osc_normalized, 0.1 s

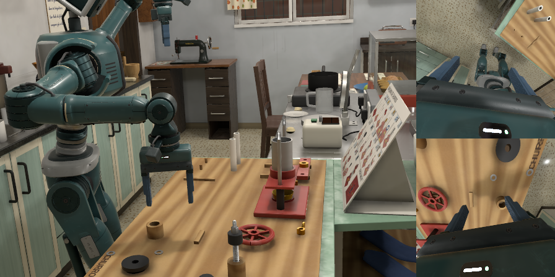R 266 -593 1006, 1 1 -100, -100 10 -1, 82. L 316 157 1295, 0 0 -100, 0 -100 0, 110. Base. Camera 243 -1668 1442, 11 96 -27, 99 -13 -6

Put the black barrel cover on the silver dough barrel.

[-0.097, -0.099, -0.048, 0.000, 0.000, 0.000, -0.50, 0.000, 0.000, 0.000, 0.000, 0.000, 0.000, -1.00, 0.000, 0.000, 0.000]
